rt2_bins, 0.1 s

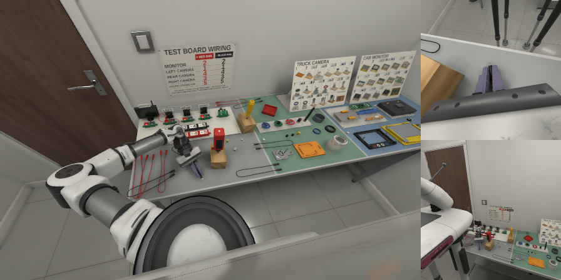R 538 -21 15, -66 -34 -67, -46 89 0, 8. Base. Head -11 52. Camera 243 -15 654, 60 -12 -79, -20 -98 0

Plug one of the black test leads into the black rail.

0 128 128 133 128 127 128 255 128 128 128 128 128
